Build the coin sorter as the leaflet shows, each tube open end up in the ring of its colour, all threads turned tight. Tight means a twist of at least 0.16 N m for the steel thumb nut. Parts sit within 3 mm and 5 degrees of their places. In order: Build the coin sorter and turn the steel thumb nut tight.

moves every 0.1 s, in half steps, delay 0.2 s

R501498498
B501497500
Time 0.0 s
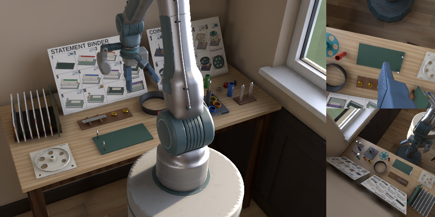C536 R476698548500600500407500463090e505570483

B504490500
B509480500
B513470500
B517461500
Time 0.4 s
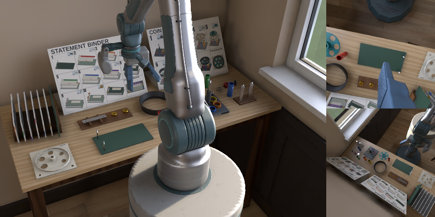C536 R477698549500600500407500463090e506570484

B520454499
B522447499
B524442499
B526440500
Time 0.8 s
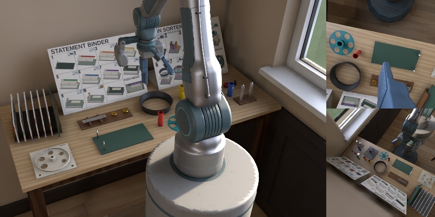C536 R489698561500600500407500463090e518570497

B527439500
B526439499
B525441499
B523445499
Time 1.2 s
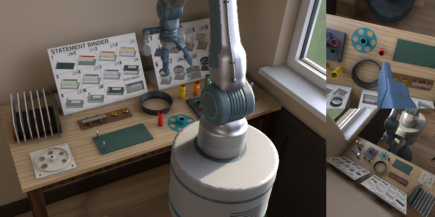C536 R509698581500600500407500463090e538570517

B521451500
B518458500
B514467500
B510476499
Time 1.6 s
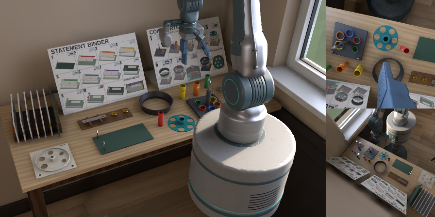C536 R528698600500600500407500463090e557570535

B506486500
hold
hold
hold
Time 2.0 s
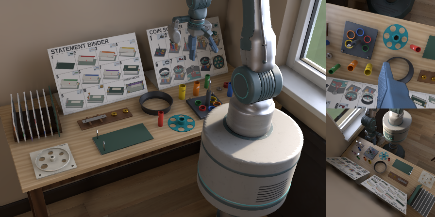C536 R537698608500600500407500463090e565570543

hold
hold
hold
hold
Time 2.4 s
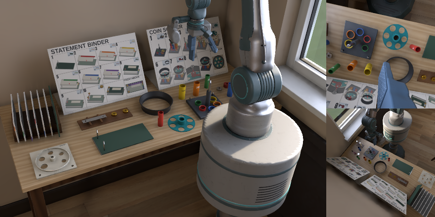C536 R536698608500600500407500463090e565570543

E501495
E504477
E508454
E509442
E508452
hold
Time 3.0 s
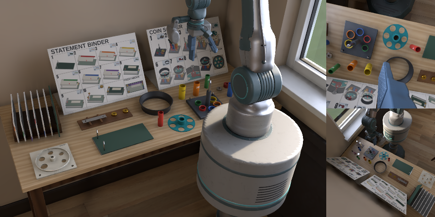C536 R536698608500600500407500463090e565570543

hold
hold
hold
hold
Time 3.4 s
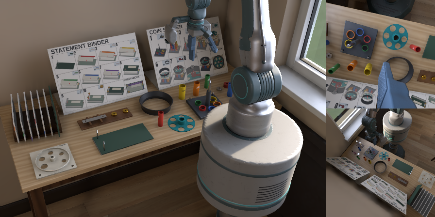C536 R536698608500600500407500463090e565570543

hold
R507512514500498500460
R516530535500498500460
R524550557500496500460
R531564571500494500463
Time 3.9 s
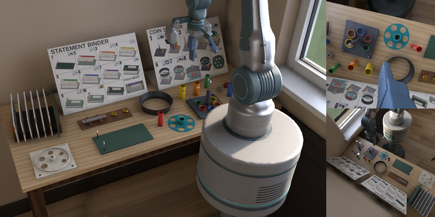C536 R537700610500600500407500462089e565570545

R536572580502494501500
R537574584502494501500
R538576585503494499500
R537576586503494499500
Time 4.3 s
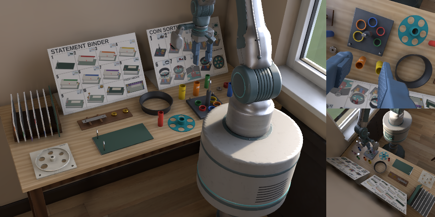C536 R544714627500600499409499459045e563578563

R536576586503494499500
R536576585503494499500
R533568577503494499500
R528558567504494500500
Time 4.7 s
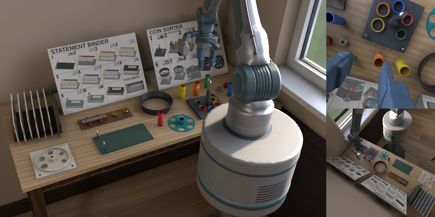C536 R552732646500600499411499455045e564593583

R524546553504496500500
R518536542503496499500
R511524529
R508516518
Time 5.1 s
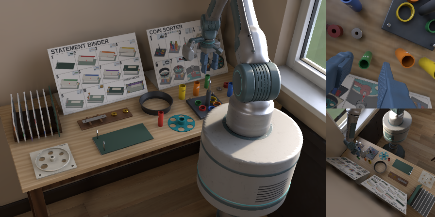C536 R558744659500600500413500452045e566607596

hold
R500500500
hold
hold
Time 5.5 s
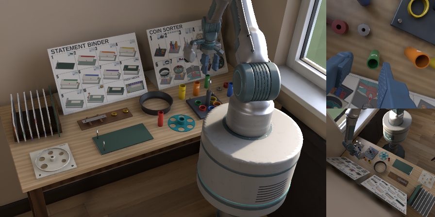C536 R560747663500600500413500451045e567612599

hold
R499496497
R499494497
R499494497
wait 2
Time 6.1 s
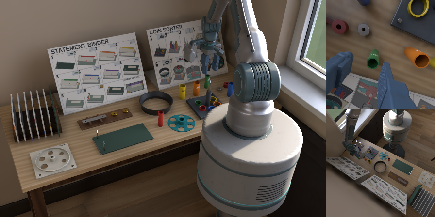C536 R559747663500600501413500451045e567612599

R499506497
R501516498
R501528498
R501534498
R499536497
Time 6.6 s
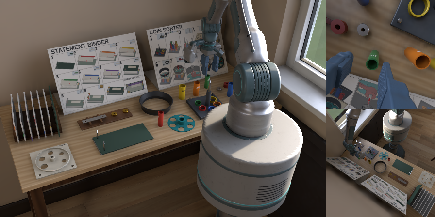C536 R560749663500600500413500451045e567613600

R499532497
R501526498
R503516499502500501483
R503508499
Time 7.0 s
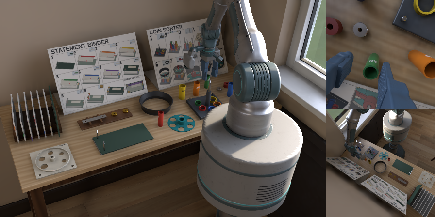C536 R560756663500600500413500451045e567618603

R503500499
hold
R501496498
R501496498500498500488
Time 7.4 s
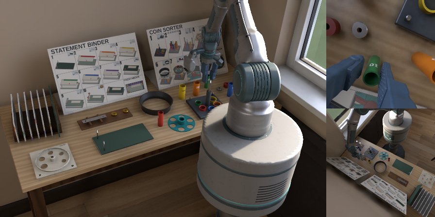C536 R560760663500600501413500451028e567620604

hold
R499498497500500500500
hold
R499498497500500500492
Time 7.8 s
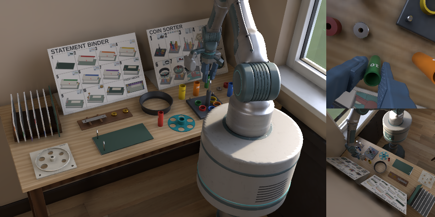C536 R561760663500600501413500450022e568620604

hold
hold
R499476497
R498452496
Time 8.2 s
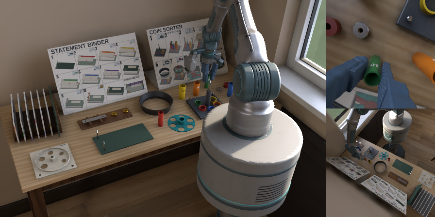C536 R561760663500600501413500450022e568620604

R495424485500498500500
R491410472500494500500
R484412449500488500500
R477428425498482499500
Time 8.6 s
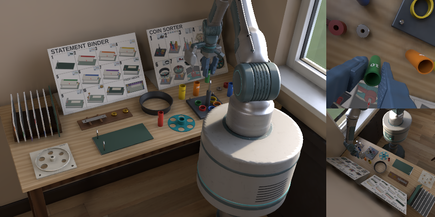C536 R560748662499600501414500449022e568613600

R472452406498476499500
R469474398497472500500
R468496391497472500500
R468512393497472500500
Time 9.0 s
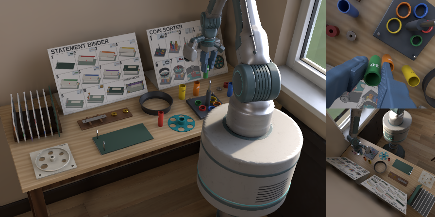C536 R555735645500600501423501437022e566597587

R473528410499476501500
R480540431499482501500
R487546454498488501504
R493544472500494500500
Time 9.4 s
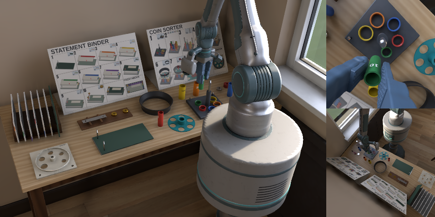C536 R549739625499600501436500423022e561591580

R497534487500498500500
R500522493
R500510497
hold
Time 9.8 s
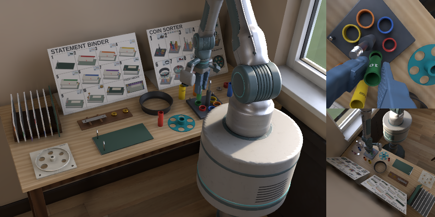C536 R547748620499600500439500420022e558595584

hold
hold
R500500500
R500504500
R500508500
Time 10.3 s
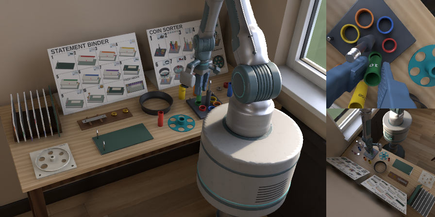C536 R547749620499600500439500421022e557596585

R500508500
R500508500
R500508497
R500506497
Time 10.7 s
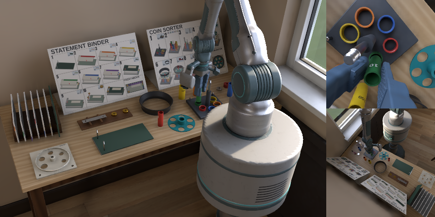C536 R547751620499600500439500421022e557598586

R500506497
R499506498
R500508500
R502508499
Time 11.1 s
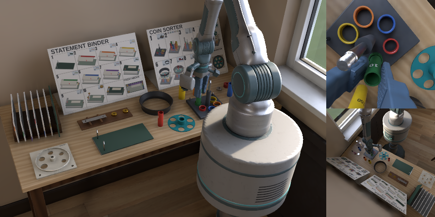C536 R547753620499600500439500421022e557599588

R500508497
R500508497503500500500
R499506498
hold
